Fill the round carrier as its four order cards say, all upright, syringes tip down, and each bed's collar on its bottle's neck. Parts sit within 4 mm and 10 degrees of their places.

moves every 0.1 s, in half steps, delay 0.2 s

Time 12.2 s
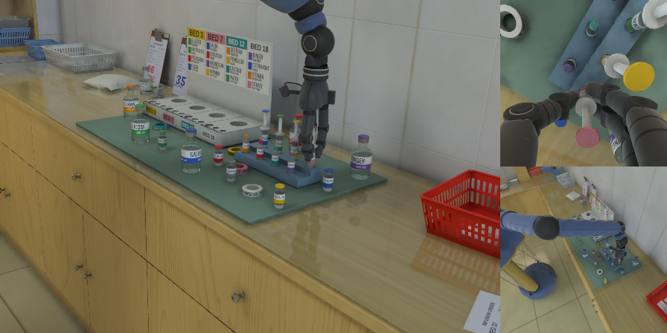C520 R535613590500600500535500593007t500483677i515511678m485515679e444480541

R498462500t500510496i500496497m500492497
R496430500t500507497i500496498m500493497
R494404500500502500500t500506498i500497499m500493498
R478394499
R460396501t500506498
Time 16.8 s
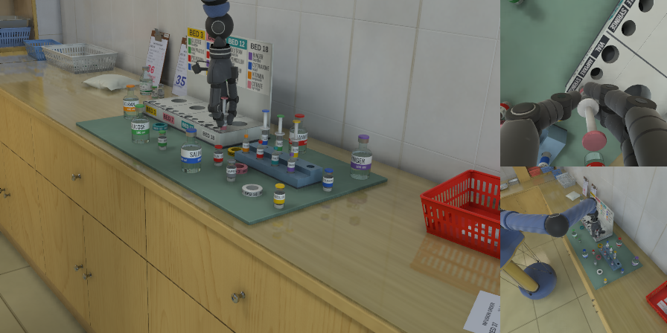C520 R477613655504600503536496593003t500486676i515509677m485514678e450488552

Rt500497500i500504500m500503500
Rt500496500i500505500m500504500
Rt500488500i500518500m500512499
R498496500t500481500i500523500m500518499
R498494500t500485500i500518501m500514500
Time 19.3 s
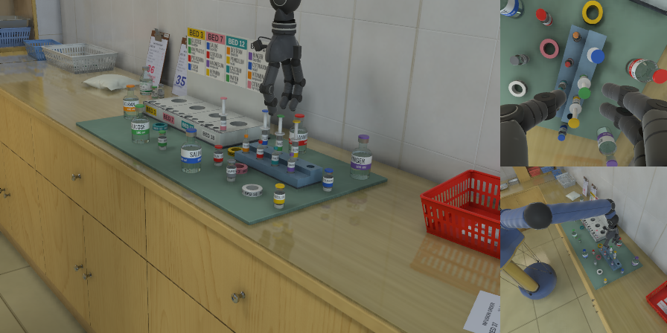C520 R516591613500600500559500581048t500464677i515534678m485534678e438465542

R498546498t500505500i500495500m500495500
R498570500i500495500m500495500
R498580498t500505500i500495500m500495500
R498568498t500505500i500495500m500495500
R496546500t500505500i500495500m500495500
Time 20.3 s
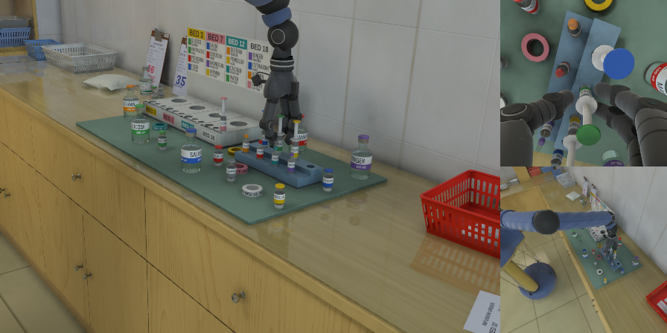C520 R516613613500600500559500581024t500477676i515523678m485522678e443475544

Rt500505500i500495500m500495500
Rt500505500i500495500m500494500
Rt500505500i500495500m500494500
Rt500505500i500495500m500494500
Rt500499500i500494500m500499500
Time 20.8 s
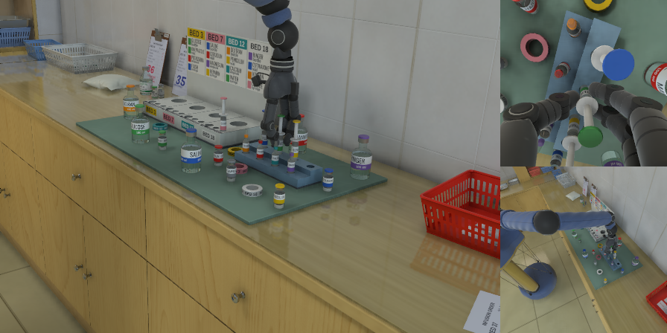C520 R516613613500600500559500581009t500484677i515515678m485515678e444475544

Ri500494499m500500499
R498494498t500502499i500497499m500497499
R498482498t500507498i500497498m500495498
R498462498t500510497i500495498m500493498
R496430498i500494497
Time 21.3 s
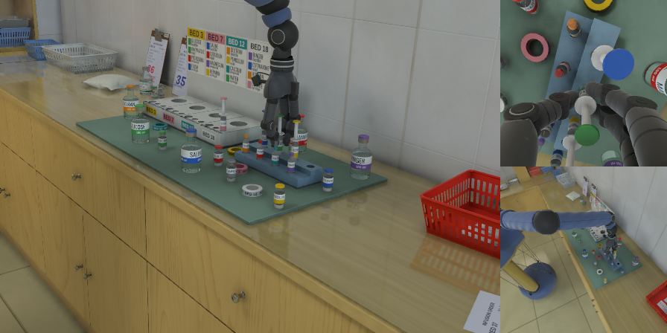C520 R516613613500600500559500581006t500484677i515511679m485512678e443475544

R492406498500498500500
R476402497500492500500i500493497m500493497
R454414501500488502500t500509496i500493497m500492497
R434436514500484502500t500510496i500492497m500491497
R419458532502482500500
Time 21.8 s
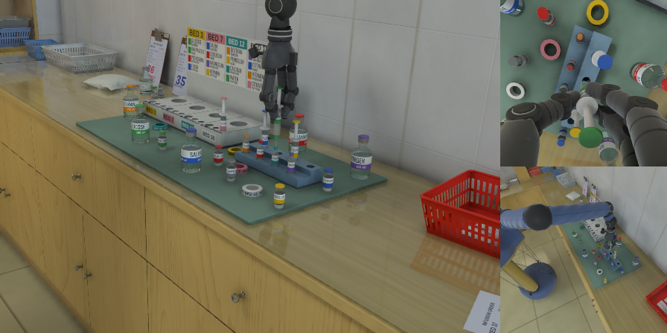C520 R512593613501600500555500583003t500486677i515511678m485512678e438466541

R414480552502478500500
R414498564502476502500e504498512
R416512568502476502500t500508497i500493498m500493497
R418518568502476500500t500509496i500493497m500492496
R416518566502474500500t500510496i500492497m500491496
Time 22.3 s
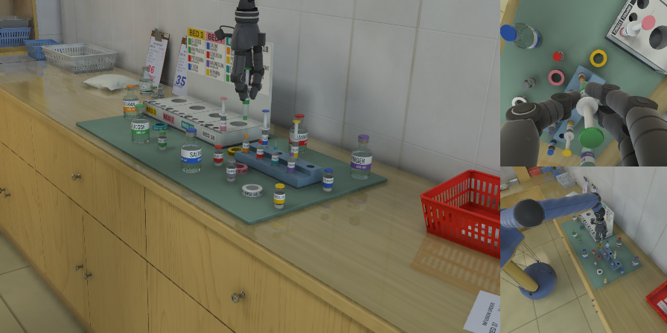C520 R491586625501600501538498592003t500486677i515511678m485511678e433458537

R414516564502472500500t500507498i500495498m500494498
R412512562502472502500t500507497
R414508562502474502500
R420508566504474500500
R430510572504472500500
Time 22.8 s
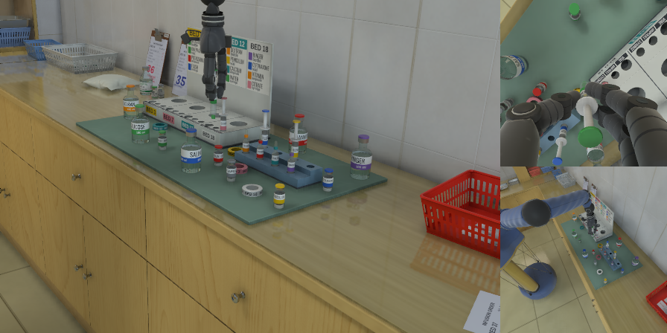C520 R471591641501600502516498599003t500486677i515511678m485511678e437462543

R448514581502474500500
R470518587502478500500
R494522586502482500500
R514524576502486498500
R519518553502492498500e521536549
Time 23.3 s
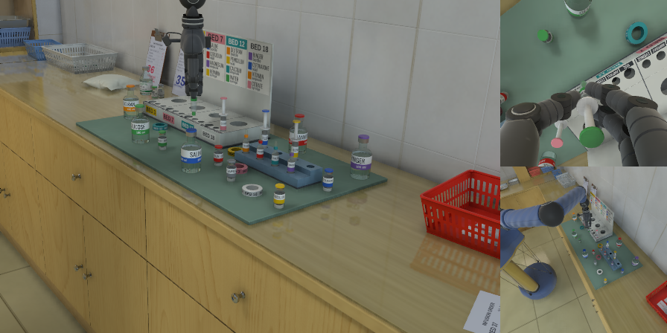C520 R455595665500600504490496599003t500486677i515511678m485511678e446473556

R515510528t500509497i500494498m500492497e505498534
R508500510t500510496i500493497m500491496e499490518
Rt500509497m500492497e500498506
R498496498502498500500t500507497i500495498m500493497
hold
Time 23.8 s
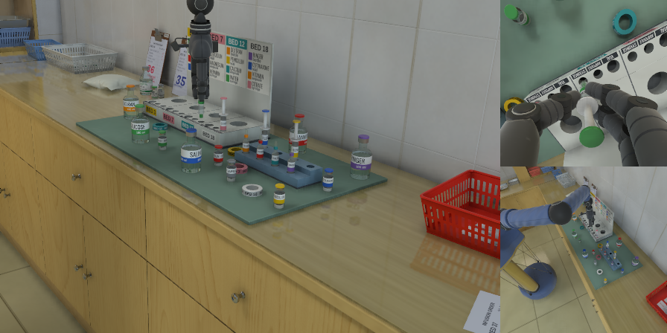C520 R459600675501600505485495599003t500486677i515511678m485511678e451480567

hold
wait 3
R498494498
hold
R498496498
hold
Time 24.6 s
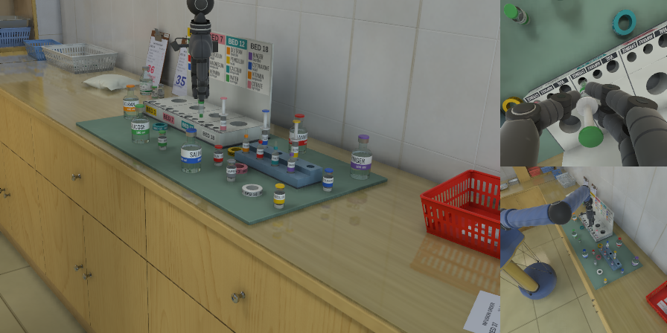C520 R459599675500600506484495599003t500486677i515511678m485511678e451480567

hold
R498502498496500500500
R498510498494500502500
R498514500
R498514500
R498518498
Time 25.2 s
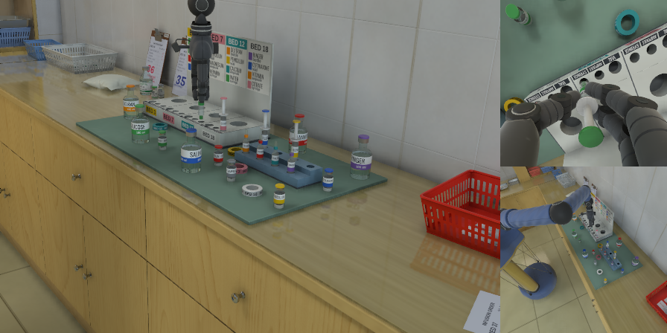C520 R459601675500600503484497599003t500486677i515511678m485511678e451481569

R498526498
R498532498
R498536498
R498528498
R498518500500500498500
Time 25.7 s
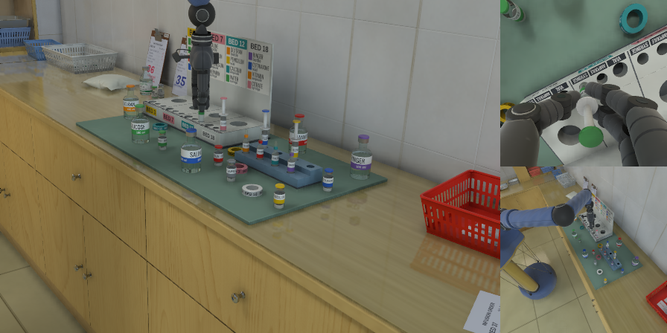C520 R460609675499600503484497599003t500486677i515511678m485511678e453486570

R496506500
hold
Rt500509497i500494498
Rt500508497i500495498m500494498
Rt500506498i500496499m500496499
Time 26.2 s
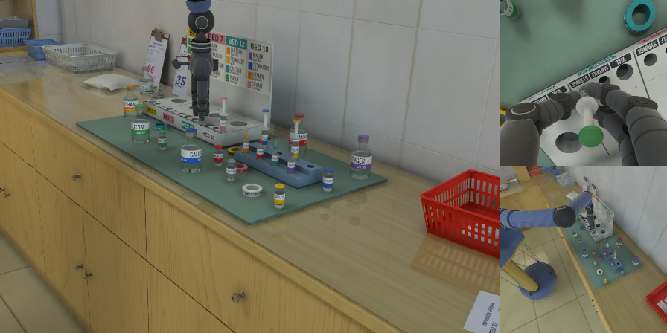C520 R459613675500600503484497599003t500486677i515511678m485511678e454489571

Rt500502499i500499499m500498499
R498498498500498500500t500499500i500501500m500501500
Rt500498500i500502500m500502500
Rt500497500i500503500m500503500
Rt500496500i500505500m500504500
Rt500489500i500514500m500514500
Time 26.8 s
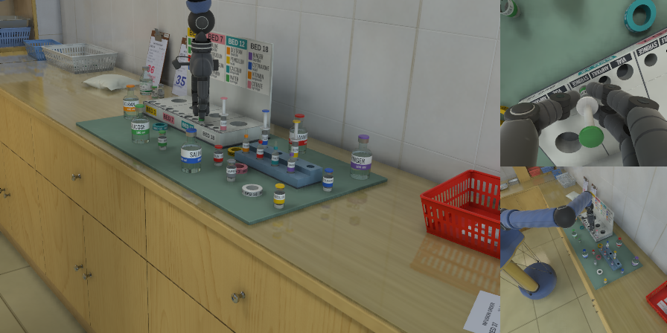C520 R460613675500600503483497599007t500484677i515513678m485513678e454489571

Rt500482500i500521500m500521500
R496492500i500517500m500517500
R494480502500502500500
R490464502i500503500
R490432500
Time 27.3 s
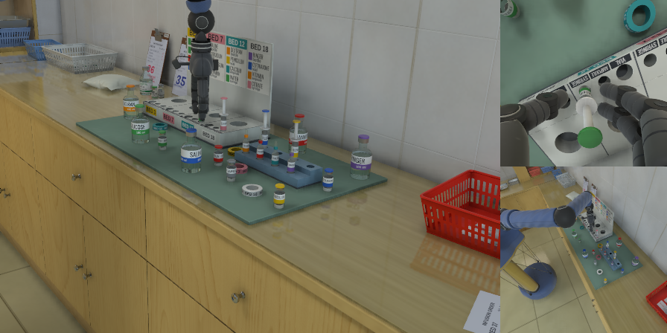C520 R459612676500600503484497599045t500466677i515533678m485533678e454489571

R494404500
R508396492
R527404481498498500500
R547422459e475440477
R562440442496496500500e473442469
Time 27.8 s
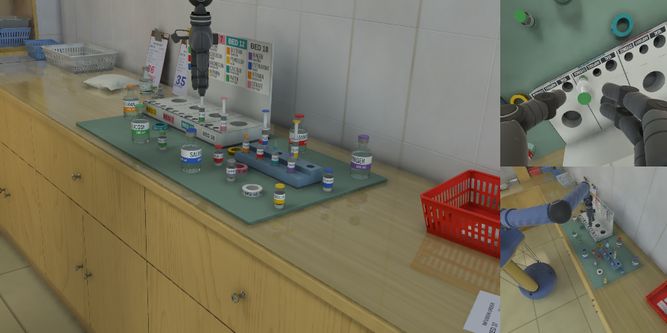C520 R460592675500600503484497599048t500464677i515534678m485535678e451479568

R568460426496496500500e465428475
R570478420496496500500e465432477
R570490416498496498500e475462471
R570500416500496498500e485486466
R570506414500494500500e489492470
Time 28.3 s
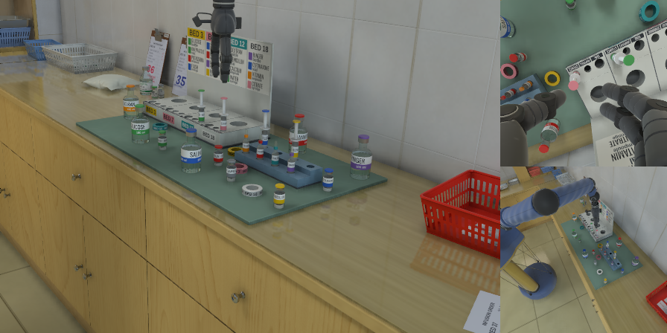C520 R478581657500600500480500598048t500464677i515534678m485535678e441460560

R568506414
R568508416498496498500
R566510418498496498500
R566510416500496498500
R568512416500496498500
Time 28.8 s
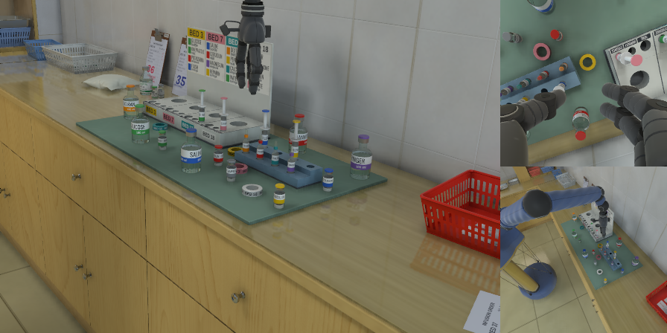C520 R496583637499600500477500597048t500464677i515534678m485535678e437456551

R568512416498496498500
R568514416498496498500
R564514420
R560514426500498498500
R544510445
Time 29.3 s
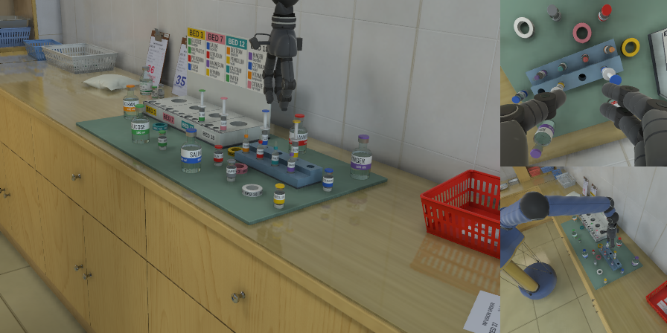C520 R517588612499600500473500596048t500464677i515534678m485535678e436456547

R525506467
R508500486498500498500
R500496496
hold
hold
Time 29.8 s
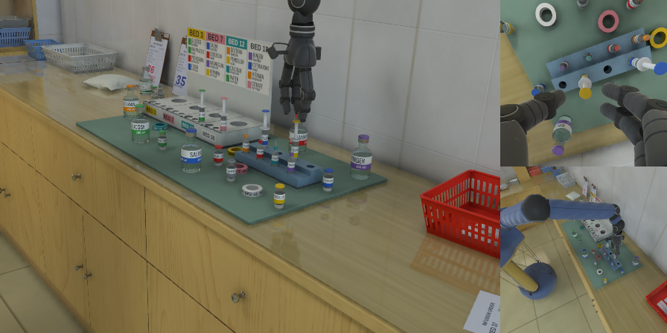C520 R526591601499600500472500596048t500464677i515534678m485535678e437458546

hold
hold
R498498500
R498498502
hold
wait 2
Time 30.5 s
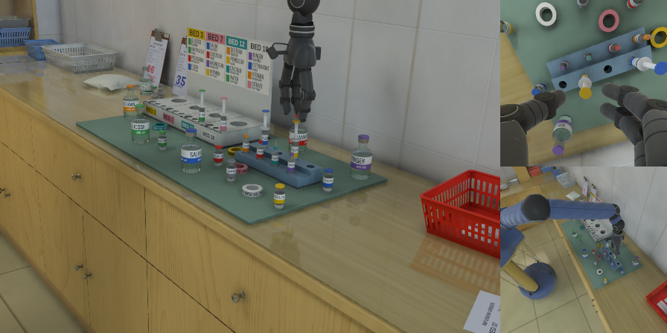C520 R526591602500600500472500596048t500464677i515534678m485535678e437458547

R498520498t500506500i500495500m500495500
R498546498
R498570498t500506500i500495500m500495500
R498580498t500506500i500495500m500495500
R498568498t500506500i500495500m500495500
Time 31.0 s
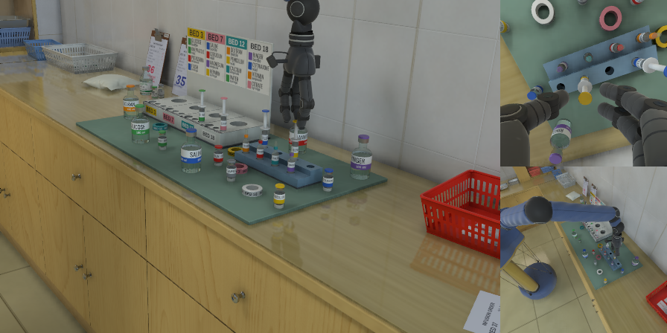C520 R526598602500600500472500596039t500469677i515530678m485531678e438461547

R496548498t500506500i500495500m500495500
R496526498t500506500i500495500m500495500
R496512498t500506500i500495500m500495500
R498502498t500506500i500495500m500495500
Rt500506500i500495500m500495500
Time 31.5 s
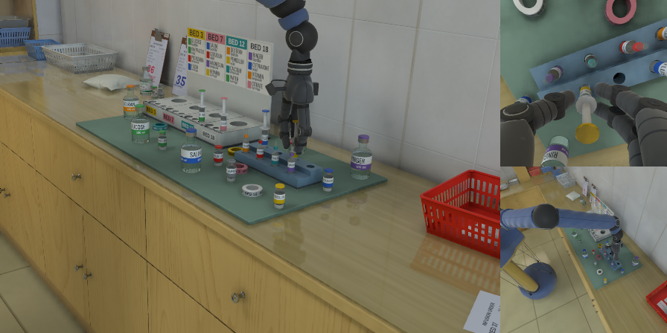C520 R526613601500600500472500596023t500478677i515523678m485524678e443470548

Rt500506500i500495500m500495500
Rt500506500i500495500m500495500
Rt500506500i500495500m500495500
Rt500501500i500494500m500498500
Ri500494499m500500499
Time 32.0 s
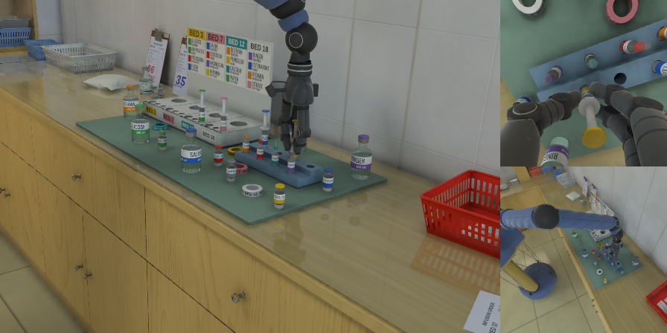C520 R526613601500600500472500596008t500486677i515517678m485517678e443471548

Ri500493499
Ri500493499
R498494500t500503499i500498499m500499500
R496482500t500507497i500497498m500496499
R496464498t500511496i500494497m500494498
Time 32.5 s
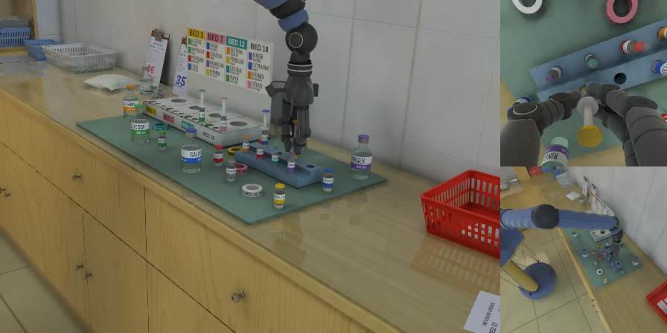C520 R526613601500600500472500596006t500486678i515511679m485517678e443471548

R496436498t500511495i500491496m500492497
R494416502t500507497i500493497m500494498
R474412513
R449426527
R431442538t500507497e480466493
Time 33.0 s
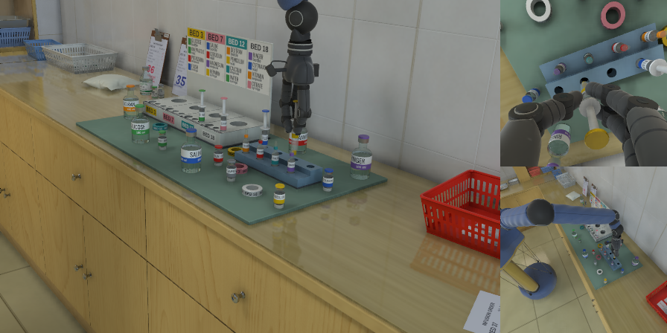C520 R525601602500600500472500596003t500488677i515512678m485516678e439464546

R419454548t500508497m500493498e482472493
R412468554502502502500t500509496i500492497m500492497e486484492
R410480557e494496492
R412490562
R414496564502500502500
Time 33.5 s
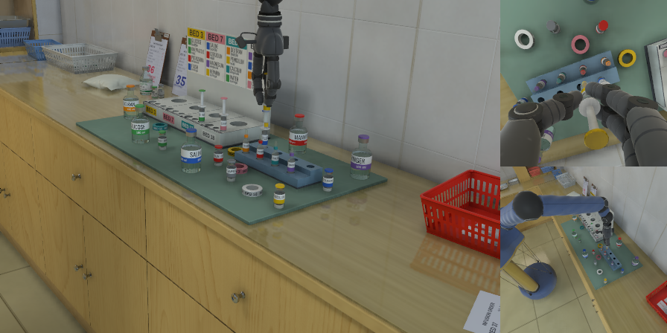C520 R507587613501600500472500596003t500488677i515511678m485516678e432453542

R416504566t500508497i500494498m500493498
R418506568t500507497m500494498
R418508570504500502500t500506497i500495498
R418510568
R418510568
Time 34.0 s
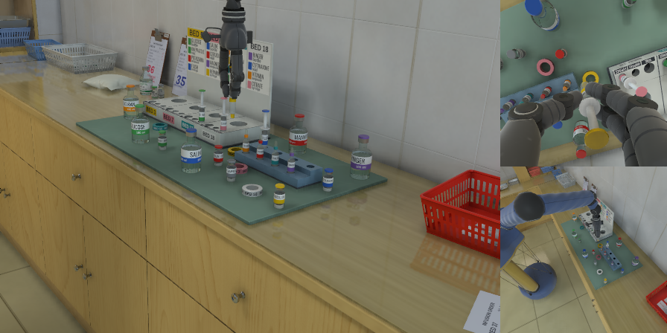C520 R482587633501600501472499596003t500488677i515511678m485516678e433454542

R420508568
R422510568502498502500
R422508572
R428508574
R434510578504500500500
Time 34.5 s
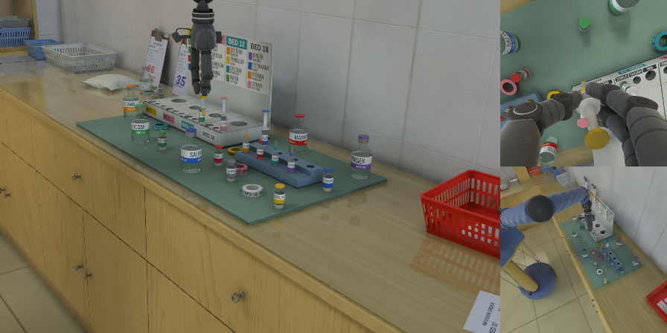C520 R461590652500600502472498596003t500488676i515511678m485516678e439461549

R442512580e536558559
R452512581e536564567
R466510567
R479508549502500502500e525562539
R485504542e523564531
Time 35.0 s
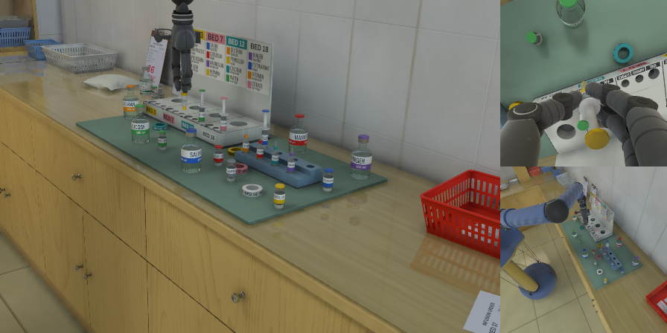C520 R446594674500600504472497596003t500488676i515511678m485516678e449475565

R487504538e519556533
R487506538e513534536
R491506536e503500538
R493506536e495472542
R493504534t500507497m500493497e491462542
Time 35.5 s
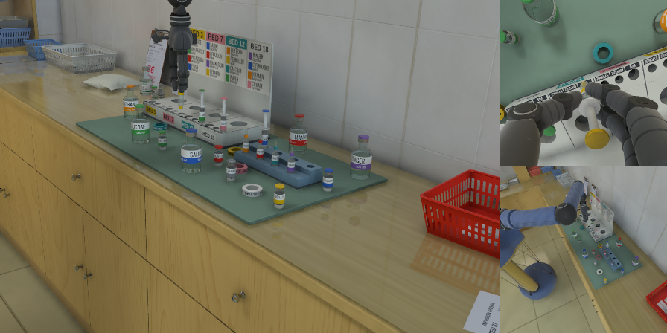C520 R443596685499600504472496596003t500488676i515511678m485516678e454488575

R493504534t500508497i500494498m500492497e489460544
R495504532t500509497i500493498m500491497e491470538
R495504528e495484532
R497504520t500508497i500494498m500493497
Rt500506498i500496498m500494498
